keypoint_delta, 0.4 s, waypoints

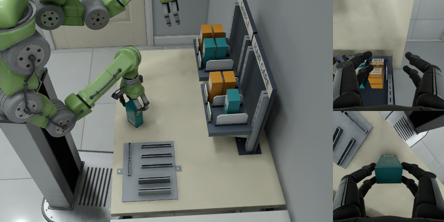R -136 1055 885, 0 100 0, -73 0 68, 53, tips 19 -34 147, 18 35 147, -18 35 147, -18 -34 147. L 21 868 1220, 22 98 1, -3 0 100, 74, tips 19 45 146, 18 -45 147, -18 -45 146, -18 45 147. Base. Camera 1158, -1 78 63, 100 1 0

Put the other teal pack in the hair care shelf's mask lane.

R500498500488501511513501487t500510498i500485497m500485497r500514497 L500500500500500504501500495t500499500i500500500m500500500r500500500 B500500500
